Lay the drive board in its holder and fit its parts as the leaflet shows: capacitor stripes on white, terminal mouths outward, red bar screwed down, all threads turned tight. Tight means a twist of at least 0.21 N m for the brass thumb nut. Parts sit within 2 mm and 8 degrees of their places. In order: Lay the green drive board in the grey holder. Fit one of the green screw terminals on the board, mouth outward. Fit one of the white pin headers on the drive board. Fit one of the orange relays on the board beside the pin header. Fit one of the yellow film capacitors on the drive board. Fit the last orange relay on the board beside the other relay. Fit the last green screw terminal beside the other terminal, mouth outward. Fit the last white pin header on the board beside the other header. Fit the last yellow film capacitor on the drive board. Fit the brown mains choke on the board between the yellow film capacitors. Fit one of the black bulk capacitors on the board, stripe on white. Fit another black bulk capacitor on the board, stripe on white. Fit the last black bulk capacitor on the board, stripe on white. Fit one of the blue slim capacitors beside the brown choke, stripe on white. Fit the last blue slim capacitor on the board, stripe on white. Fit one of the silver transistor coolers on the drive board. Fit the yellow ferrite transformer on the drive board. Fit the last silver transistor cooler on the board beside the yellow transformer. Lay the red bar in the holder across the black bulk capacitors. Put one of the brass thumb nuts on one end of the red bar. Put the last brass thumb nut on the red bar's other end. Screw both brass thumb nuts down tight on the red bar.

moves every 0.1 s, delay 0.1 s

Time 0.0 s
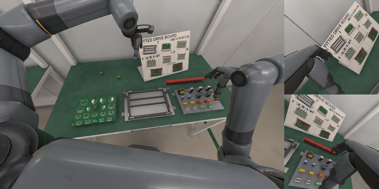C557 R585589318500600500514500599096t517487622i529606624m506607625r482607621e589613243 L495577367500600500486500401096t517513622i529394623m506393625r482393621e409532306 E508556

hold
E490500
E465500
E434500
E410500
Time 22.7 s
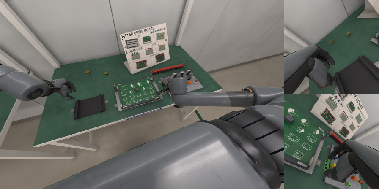C557 R537628340517598509475496597012t516527623i525566625m506545563r486543556e617572273 L405608319500600500529500404034t517479624i526428625m506428625r487460566e374536218 E479556

R463500489501467500500e463590452
R459500488501464499500e448581458
R456500488501462500500e475530498
R454500488500461500500e500493531
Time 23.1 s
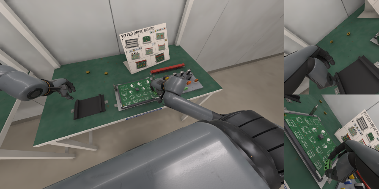C557 R519628335509598516430495572012t516527623i525566625m506545563r486543556e602601261 L405608319500600500529500404034t517479624i526428625m506428625r487460566e374536218 E479556

R456501488500461500500e502486542
R458501488500462500500e496488544
R460501487500464500500e491489544
R464501489500467500500e487491540
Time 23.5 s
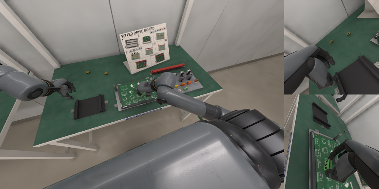C557 R499628330499598520402495521012t516527623i525566625m506545563r486543556e600596279 L405608319500600500529500404034t517479624i526428625m506428625r487460566e373536218 E479556

R476507493500478500500
R489513497499490500500 L500500500
R497510498
R500503499
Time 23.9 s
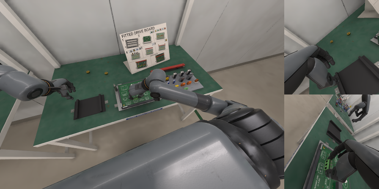C557 R490632327494598519400496494012t516527623i525566625m506545563r486543556e597596286 L405608319500600500529500404034t517479624i526428625m506428625r487460566e374536218 E479556

hold
R500501500500500500500
R500501501
R502503502t506522493
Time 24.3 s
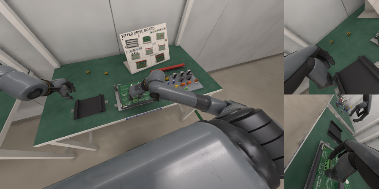C557 R490632327494598519400495494012t516527623i525566625m506545563r486543556e597596286 L405608319500600500529500404034t517479624i526428625m506428625r487460566e374536218 E479556

R503505502500499499500
R502507501
R500507501
R499505501
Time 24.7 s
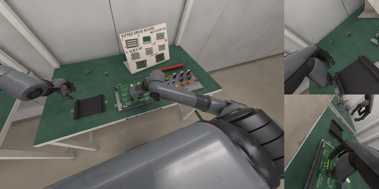C557 R491635328495598518400496493012t517527623i525566625m506545563r486543556e597596286 L404608319500600500529500404034t517479624i526428625m506428625r487460566e374536218 E479556

R499503501
R499503501
R499503501
R499502500
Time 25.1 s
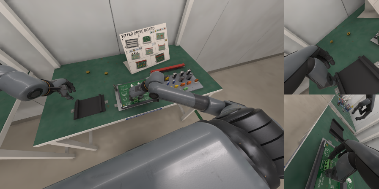C557 R490636329495598518400496493012t517527623i525566625m506545563r486543556e596596286 L405608319500600500529500404034t517479624i526428625m506428625r487460566e374536218 E479556

R500503499
hold
hold
hold
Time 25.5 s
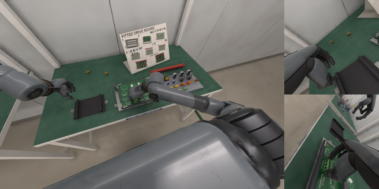C557 R490637328495598518400496493012t517527623i525566625m506545563r486543556e596597286 L405608319500600500529500404034t517479624i526428625m506428625r487460566e374536218 E479556

hold
hold
R500500501
hold
hold
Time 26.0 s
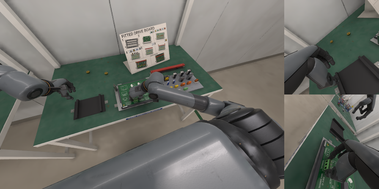C557 R490637329495598518400496493012t517527623i525566625m506545563r486543556e596597286 L405608319500600500529500404034t517479624i526428625m506428625r487460566e374536218 E479556

hold
R501501500
R501502500t504518495i499482494
Rt501506499i499494499
Rt500499500i500501500
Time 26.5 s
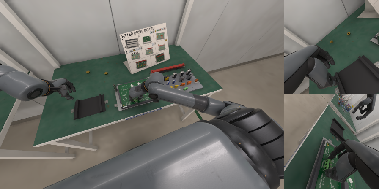C557 R490638329495598518400496493013t517527623i525566625m506545563r486543556e596597286 L405608319500600500529500404034t517479624i526428625m506428625r487460566e374536218 E479556

Rt500499500i500501500
Rt500498500i500501500
Rt500498500i500501500
Rt500498500i500502500
hold
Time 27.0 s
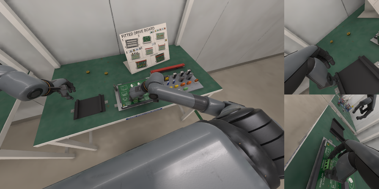C557 R490638329495598518400496493017t517524623i526570625m506545563r486543556e596597286 L405608319500600500529500404034t517479624i526428625m506428625r487460566e374536218 E479556

R500498500
R500489500t500499500m500499505r500499504
R504480501t501502501i500497500m500499512r500498510
R519480505t501505500i500494499m500499510
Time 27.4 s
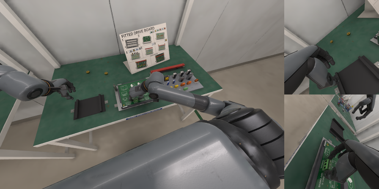C557 R490634329495598519400496493018t516523623i526571625m506544566r487542559e597595287 L405608319500600500529500404034t517479624i526428625m506428625r487460566e374536218 E479556

R535485509500501500500t500502500i500497500m500500506r500499506
R545493511499501500500
R549498512e528473478
R550500514
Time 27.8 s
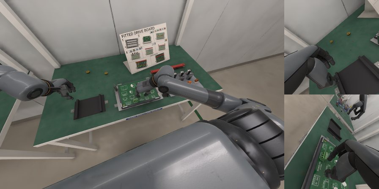C557 R506629333495598518400496494014t517525624i525567625m506544575r487540567e609583280 L404608319500600500529500404034t517479624i526428625m506428625r487460566e374536218 E479556

R550501514499501500500
R550501513
R550500513
R550500513500501499500
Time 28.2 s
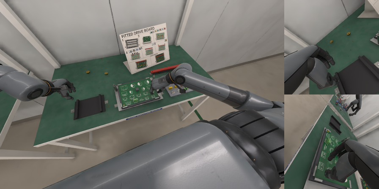C557 R529629338494598518400495495014t517525624i525567625m506544575r487540567e617574269 L405608319500600500529500404034t517479624i526428625m506428625r487460566e374536218 E479556

R550501513
R549501513499501499500
R546501512
R533506509
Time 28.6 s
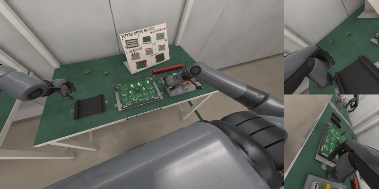C557 R551629344495598518400496496014t517525624i525567625m506544575r487540567e619573262 L405608319500600500529500404034t517479624i526428625m506428625r487460566e374536218 E479556

R519510505499501500500
R508507503
hold
hold
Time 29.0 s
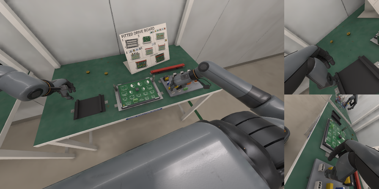C557 R558632346495598517400495497014t517525624i525567625m506544575r487540567e619574261 L404608319500600500529500404034t517479624i526428625m506428625r487460566e374536218 E479556

hold
R500506500500499500500
R500513501
R500515501500499500500
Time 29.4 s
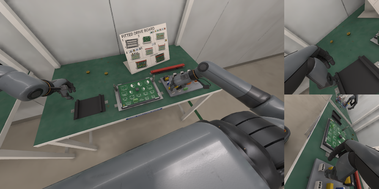C557 R558634346495598517400495496014t517525624i525567625m506544575r487540567e618575262 L405608319500600500529500404034t517479624i526428625m506428625r487460566e374536218 E479556

R500514501
R500513500
R500511499
R500506500
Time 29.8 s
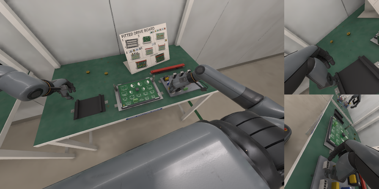C557 R558640346495598516400495495014t517525624i525567625m506544575r487540567e617577262 L405608319500600500529500404034t517479624i526428625m506428625r487460566e374536218 E479556

hold
hold
Rt500502500i500496500
Rt500504500i499494500
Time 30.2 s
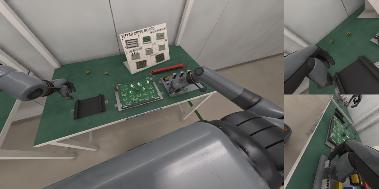C557 R558641346495598517400495495013t517525624i525567625m506544575r487540567e617578263 L405608319500600500529500404034t517479624i526428625m506428625r487460566e374536218 E479556

Rt500504500i499494500
Rt500504500i500498500
Rt501500500i500497499
Rt501511497i499486495m500500499r500500499
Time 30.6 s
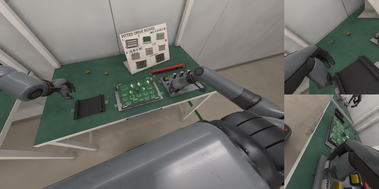C557 R558641346495598517400495495009t517528624i525564626m506544575r487540567e617578263 L405608319500600500529500404034t517479624i526428625m506428625r487460566e374536218 E479556

Rt502522493i498476490m500500497r500500497
Rt503527490i498472487
Rm500500497r500500497
Rm500500497r500500497
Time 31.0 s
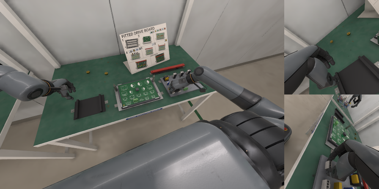C557 R558641346495598517400495495005t514531623i525561625m506544572r487540564e617578263 L405608319500600500529500404034t517479624i526428625m506428625r487460566e374536218 E479556

R501500500t506523491i498474488m500500497r500500497e498507497
Rt506522492i498475489m500500497r500500497e498506498
Rt506520493i498476490m500500497r500500497
R501498500t506519494i498478491m500500497
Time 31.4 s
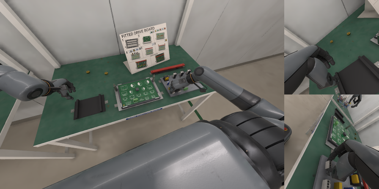C557 R558641346495598517400495495005t514531623i525562625m506544568r487540560e617579262 L405608319500600500529500404034t517479624i526428625m506428625r487460566e374536218 E479556

R500490500t506518494m500500497r500501498e503492501
R497482500t505517495i498479492m500500497r500501498
R486478497t505514496i499482494m500501498
R474480493t504509498i499489496m500501498r500501499
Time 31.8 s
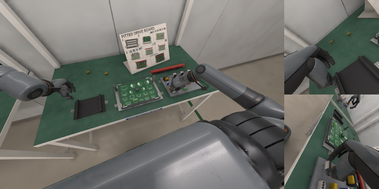C557 R555634346495598517400495495006t515530623i525561625m506544564r487541557e618576262 L404608319500600500529500404034t517479624i526428625m506428625r487460566e373536218 E479556

R463487492501501500500t504507498i499491497e501494508
R457495490t503507498i499492497r500501499
R455499489t503509498i499491497m500500501r500501500
R455500490501501500500t503513497i499487496
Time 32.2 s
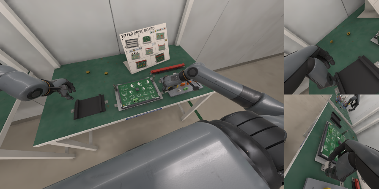C557 R538631342495598517400496496008t517528623i525561625m506545563r486542556e618574268 L405608319500600500529500404034t517479624i526428625m506428625r487460566e374536218 E479556

R458501490t503518495i499483494
R462503491501501501500t503520494i498480492
R475508494t503521493i498478491
R489512497t504522493i498478490
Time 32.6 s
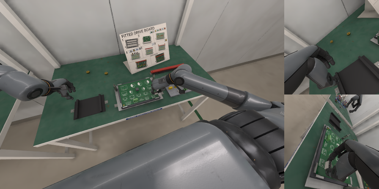C557 R522633338496598519400496498007t516530623i525561625m506545564r486543557e614578274 L405608319500600500530500404034t517479624i526428625m506428625r487460566e374536218 E479556

R497509499t505518494i499481492m500500499
Rt505511498i499488496r500500499
Rt505508498i499491497
Rt504509498i499491497
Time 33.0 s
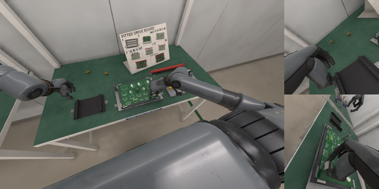C557 R521635338495598519400496498008t517528624i525561625m506545563r486543556e613580274 L404608319500600500529500404034t517479624i526428625m506428625r487460566e374536218 E479556

Ri499492497
R499501500
R498503499499500500500t501509498i499491497
R498503500t501510498i499490497
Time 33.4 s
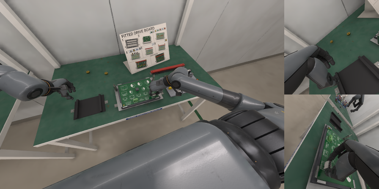C557 R521636338495598518400495498008t517528624i525561625m506545563r486543556e613580274 L405608319500600500529500404034t517479624i526428625m506428625r487460566e374536218 E479556

R499503501t502511497i499489496
R499502501
R499502501
R500503500t502511497
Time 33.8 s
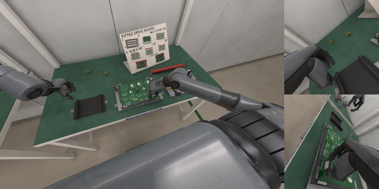C557 R520637338495598518400496498008t517529623i525561625m506545563r486543556e613581275 L405608319500600500529500404034t517479624i526428625m506428625r487460566e374536218 E479556

Rt502512497i499488496
R500501499t502513497
R500501500
hold
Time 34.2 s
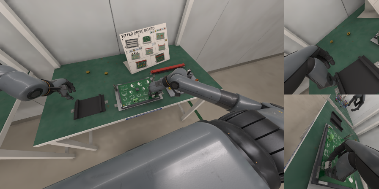C557 R520638338495598518400496498008t516529623i525561625m506545563r486543556e613581274 L405608319500600500529500404034t517479624i526428625m506428625r487460566e374536218 E479556

hold
R500501500t503511497
R500502500t502508498i499491497
Rt501503499i500497499
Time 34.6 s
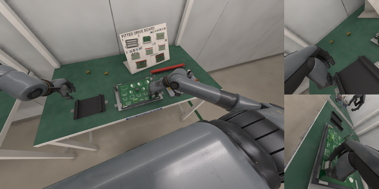C557 R520638338495598518400496498008t516529623i525561625m506545563r486543556e612582274 L405608319500600500529500404034t517479624i526428625m506428625r487460566e374536218 E479556

Rt500499500i500501500
Rt500499500i500501500
Rt500498500i500502500
Rt500498500i500502500
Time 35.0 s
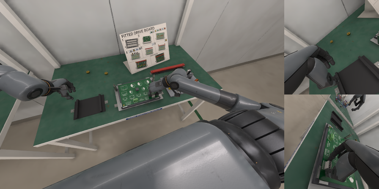C557 R520638338495598518400496498010t516527623i525563625m506545563r486543556e612582274 L405608319500600500529500404034t517479624i526428625m506428625r487460566e374536218 E479556

Rt500497500i500503500
Rt500498500i500503500m500499503r500499503
Rt501500500m500498507r500498506
Rm500498507r500497507
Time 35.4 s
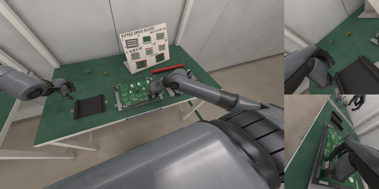C557 R520638338495598518400496498014t516525623i525567625m506544566r487541559e612582274 L405608319500600500529500404034t517479624i526428625m506428625r487460566e374536218 E479556

R500498499m500500507r500499506
R500490500m500501505r500500505
R503481501t500498500i500502500m500501504
R515478506t500497500i500503500
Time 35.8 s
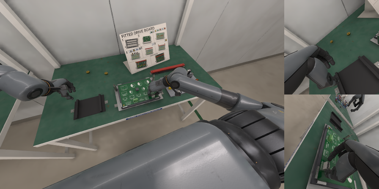C557 R521634338495598518400495498014t517525623i525567625m506544574r487540566e613579275 L405608319500600500529500404034t517479624i526428625m506428625r487460566e374536218 E479556

R529481512499499500500
R538489517499498500500
R543497520500498499500
R545500521500498499500
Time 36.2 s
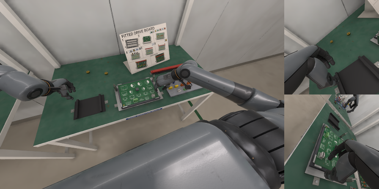C557 R536628345495598518400496496018t517523623i526570625m506544575r487540566e617573271 L405608319500600500529500404034t517479624i526428625m506428625r487460566e374536218 E479556

R545500520
R545500520500499500500
R545501520500498499500
R544501520
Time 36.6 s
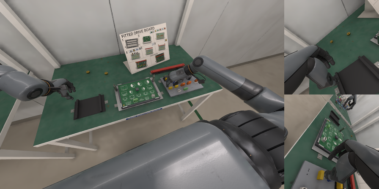C557 R556629354495598518400496493018t517522623i526570625m506544575r487540566e617573270 L405608319500600500529500404034t517479624i526428625m506428625r487460566e374536218 E479556

R544500521499499499500
R544500520
R540501518500498500500
R528505513
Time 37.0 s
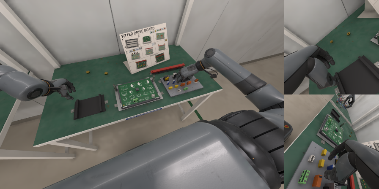C557 R576629362494598517401496491018t517522623i526570625m506544575r487540566e616574274 L405608319500600500529500404034t517479624i526428625m506428625r487460566e374536218 E479556

R516509507
R507507503
hold
R500500499500500499500
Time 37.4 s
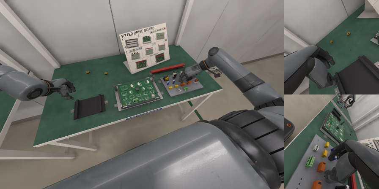C557 R580631364494598517401496491018t517522623i526570625m506544575r487540566e615575275 L404608319500600500529500404034t517479624i526428625m506428625r487460566e374536218 E479556

R500500499
hold
hold
R500508500
R500516500e498503501
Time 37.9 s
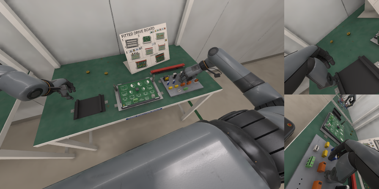C557 R580632364495598517401496490018t517522623i526570625m506544575r487540566e615576275 L405608319500600500529500404034t517479624i526428625m506428625r487460566e374536218 E479556

R500518500500501499500
R500516500
R500509500
hold
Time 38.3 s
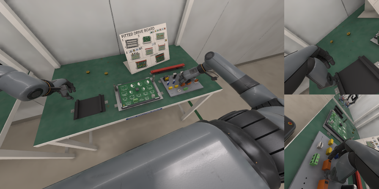C557 R580639364496599516400497491018t517522623i526570625m506544575r487540566e614578276 L404608319500600500529500404034t517479624i526428625m506428625r487460566e374536218 E479556

R500500500
Rt500503500i500496500
Rt500505500i499494500
Rt500505500i499494500
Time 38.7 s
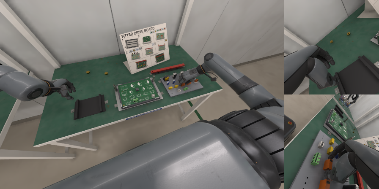C557 R580640364496599517400497491015t517525623i525568625m506544575r487540566e614578276 L405608319500600500529500404034t517479624i526428625m506428625r487460566e374536218 E479556

Rt500501500i500499499
Rt501511498i499487496m500500499r500500499
Rt502522493i498477491m500500497r500500497
Rt503530489i497470487
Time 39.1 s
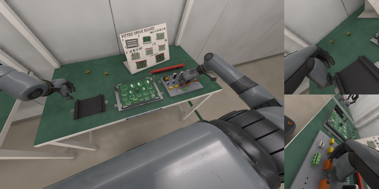C557 R580640364496599517400497491012t516527623i525566625m506544574r487540565e614578276 L405608319500600500529500404034t517479624i526428625m506428625r487460566e374536218 E479556

Rt504528490i498471488m500500497r500500497
Rm500500497r500500497
Rt506525492i498473489m500500497
Rt506523493i498475490m500500497r500500497
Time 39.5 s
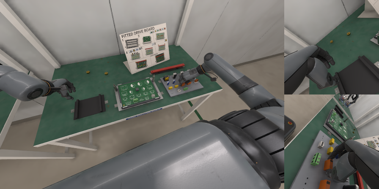C557 R580640364496599516400497491010t514528623i525565625m506544570r487541561e614578276 L405608319500600500529500404034t517479624i526428625m506428625r487460566e374536218 E479556

R500498500t506519494i498478492m500500497
R499490500t505517495i498480493m500500497r500501497
R496481499t505516496i499482494m500500497
R485478495t505515496m500500497r500501498
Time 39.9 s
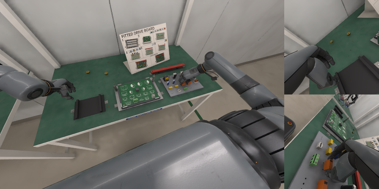C557 R579635364496598517400497491011t515527623i525565625m506544566r487541558e614576275 L404608319500600500529500404034t517479624i526428625m506428625r487460566e374536218 E479556

R472480491m500501498r500501499
R461488489t504517495r500501499
R455496487501500501500t504518495i499481493r500501499e502498497
R453500487t504519495i498480493
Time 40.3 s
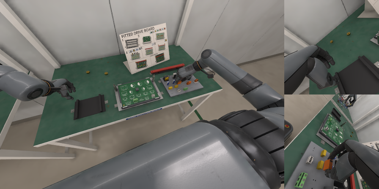C557 R563630360496598517400497491012t516527623i525565625m506545564r486543557e616574274 L405608319500600500530500404034t517479624i526428625m506428625r487460566e374536218 E479556

R454500487500501501500t504520494i498479492
R454500487
R453500487
R453500486501500501500
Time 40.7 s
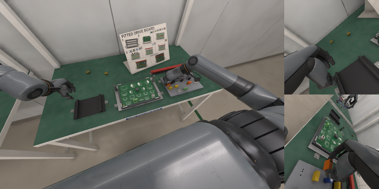C557 R542630354496598517400497492012t516527623i525565625m506545564r486543556e615575276 L404608319500600500529500404034t517479624i526428625m506428625r487460566e374536218 E479556

R454500487t505521494i498478492
R456500488
R461502489
R474508492
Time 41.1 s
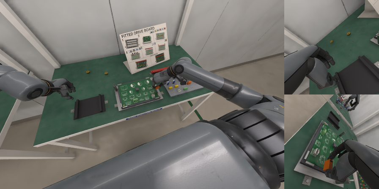C557 R523630349495598518400497492012t516527623i525565625m506545564r486543556e611579282 L405608319500600500530500404034t517479624i526428625m506428625r487460566e374536218 E479556

R488512496
R496508499501501501500t505520494i498480492
hold
R501500500500500500500
